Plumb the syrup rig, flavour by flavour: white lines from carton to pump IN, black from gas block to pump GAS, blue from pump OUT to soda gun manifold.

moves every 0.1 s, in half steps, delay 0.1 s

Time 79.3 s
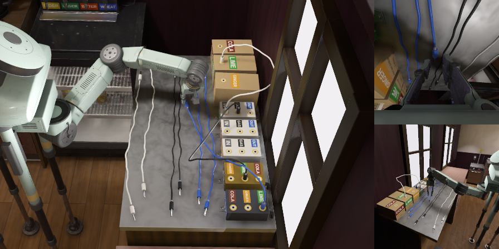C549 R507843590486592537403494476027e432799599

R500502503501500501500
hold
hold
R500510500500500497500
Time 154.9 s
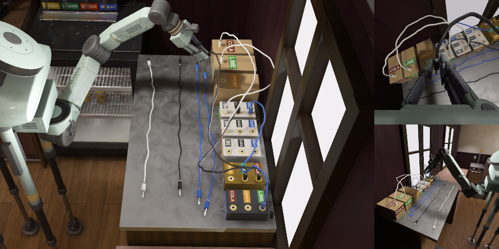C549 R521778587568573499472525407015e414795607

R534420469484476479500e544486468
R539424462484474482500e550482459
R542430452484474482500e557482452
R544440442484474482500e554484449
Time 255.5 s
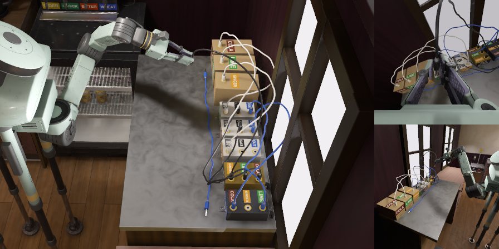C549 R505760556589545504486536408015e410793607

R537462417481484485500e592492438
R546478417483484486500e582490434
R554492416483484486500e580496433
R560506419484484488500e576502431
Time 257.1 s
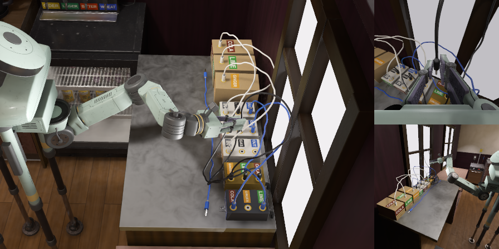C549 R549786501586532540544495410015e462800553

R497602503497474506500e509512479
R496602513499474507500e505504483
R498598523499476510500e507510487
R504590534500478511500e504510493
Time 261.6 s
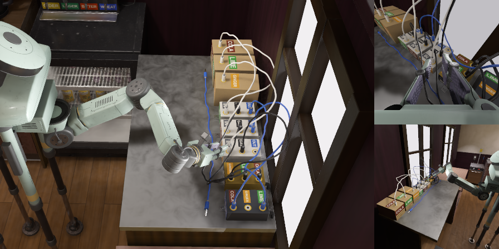C549 R534821503561552560571499429024e463800550

R487492476474500528500e498490487
R488496475474498528500e500494483
R488496475472496526500e499494480
R489496473472496526500e499492480
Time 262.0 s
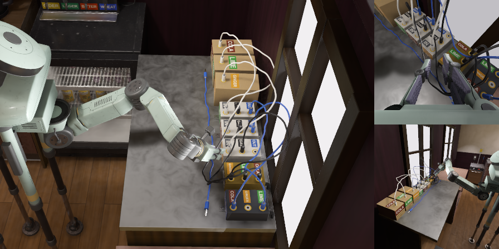C549 R531820498547574548572499431027e462798547

R489496473474496525500e501490476
R489498471475494523500e499496477
R488502469475494523500e502498474
R489504468474492525500e501498473
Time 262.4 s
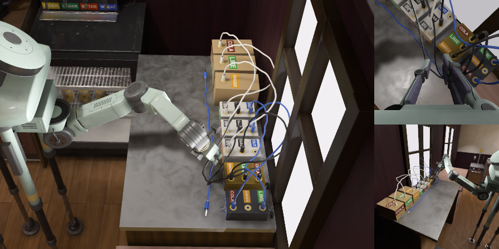C549 R529819492530589534575500433027e462796542

R491504466472490523500e502500472
R491504466472490521500e505508477
R492508468472490521500e505510483
R493512466472488521500
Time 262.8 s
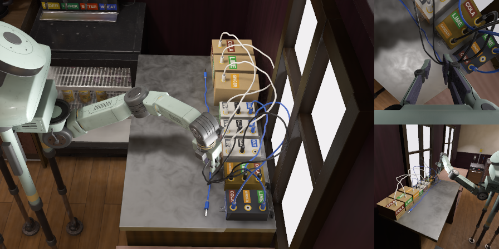C549 R526820484512598515579500439027e463797536

R493514466472486518500
R492516465472486515500
R492520468472486512500
R493524469471484511500
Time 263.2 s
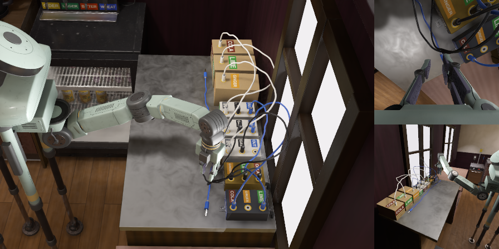C549 R525823477499600495585499448027e464800533

R495528470468482511500
R496532475468482508500
R497536480469482504500
R497538486469484501500
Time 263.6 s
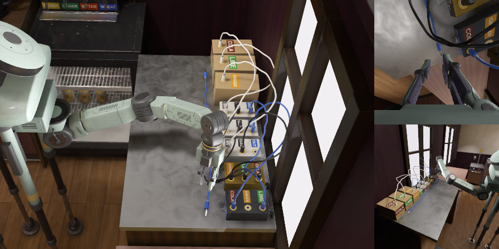C549 R524830471494596472592493460027e467809542

R498538490470484499500
R498538493474486498500
R498528496483490498500
R499518499490494499500
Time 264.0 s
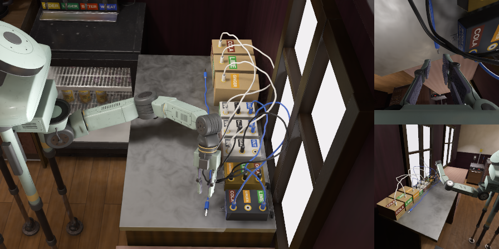C549 R523838469500588453595486473027e467821556

R500508500494498500500
hold
hold
hold
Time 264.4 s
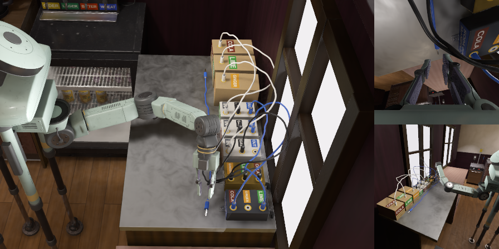C549 R523839469501586450596485475027e467825559

R503508500500498500500
R504520498500494500500
R506536500500490500500
R510548501500486500500
R509550503500488500500e496534516
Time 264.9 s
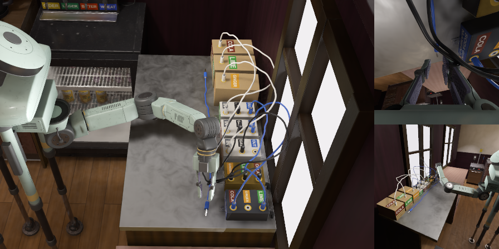C549 R524843468503586450597485479027e467827561

R507546504500490497500
R504536507
R503524506500498500500
R502518504
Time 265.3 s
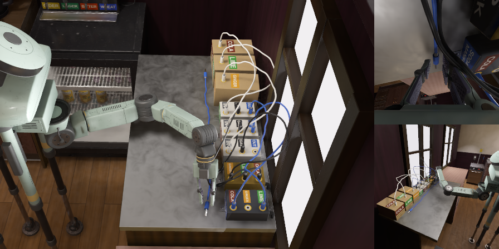C549 R526854469507586450598484486027e466834564

R500510503
hold
R500500500
R500500500500500500473
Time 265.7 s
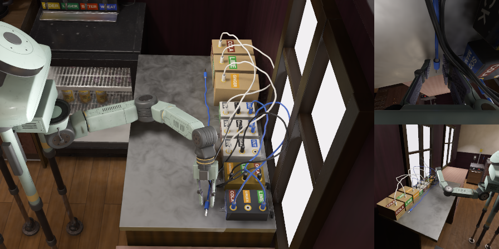C549 R526856470507586450598484486027e466834564

hold
R500500500
hold
hold
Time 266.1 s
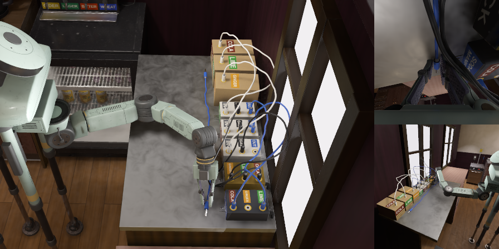C549 R526856470507586450598484486016e466834564

hold
hold
hold
R497494500
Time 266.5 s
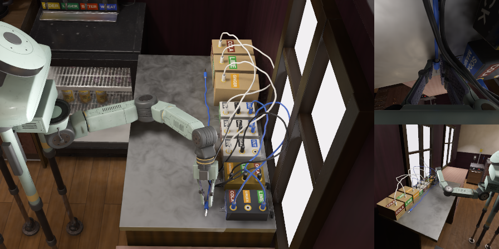C549 R526856470507586450598484486015e466834564

R492486500
R476478502497498497500
R459474505494498495500
R437474506493498493500
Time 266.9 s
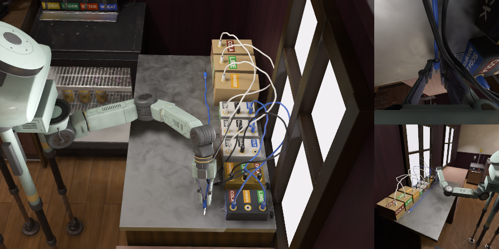C549 R523853470508586450598483487015e465833566

R418476505493498490500
R411478501495498490500e477508547
R411474496500498492500
R423462482504498490500
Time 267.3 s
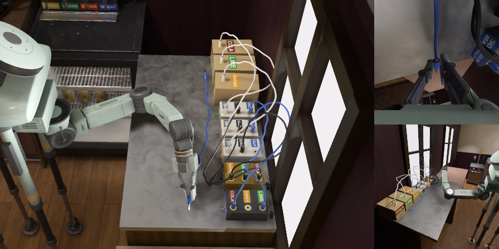C549 R507848471516583446596475490015e460834577

R440446471507498490500
R463430460512500490500
R483422454518500490500
R501416452522500488500
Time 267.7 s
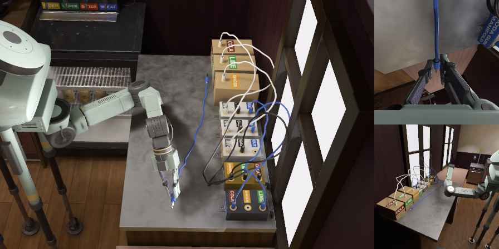C549 R494836466524584451594468490015e460823575

R516418454524502487500
R530420457526502486500
R538426459531502488500e494422395
R546436466534504488500
